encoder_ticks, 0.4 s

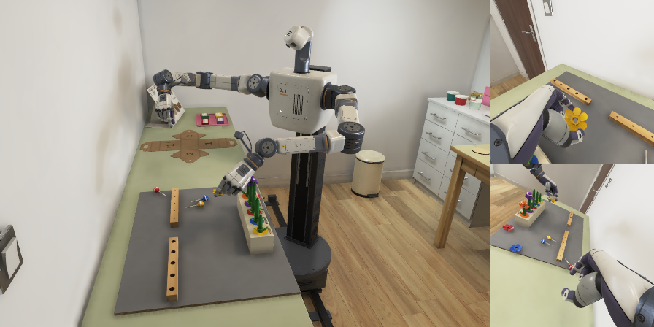R joints 25 88 -15 95 114 -72 -24, 470 -450 276, -10 17 -98, 84 54 0, 17, tips 15 24 125, 15 70 125, 6 43 74, -10 40 66, -21 39 60. L joints 78 28 -83 74 57 -42 77, 739 52 190, 12 -57 -82, -98 -18 -3, 27, tips 16 -16 124, 15 -72 125, 7 -44 67, -10 -42 60, -21 -40 54. Torso joints 713. Base. Camera 1625 765 806, -75 -52 -41, -57 82 1
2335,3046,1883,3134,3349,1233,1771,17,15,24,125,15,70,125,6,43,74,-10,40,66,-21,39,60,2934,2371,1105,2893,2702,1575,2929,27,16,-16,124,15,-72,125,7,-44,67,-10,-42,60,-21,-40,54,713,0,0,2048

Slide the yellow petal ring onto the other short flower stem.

2335,3047,1883,3135,3350,1233,1772,18,15,24,125,15,70,125,6,43,74,-10,40,65,-22,40,59,2929,2482,1117,2892,2798,1609,2813,12,17,-25,123,16,-64,124,7,-44,64,-10,-43,58,-21,-41,52,712,0,0,2048
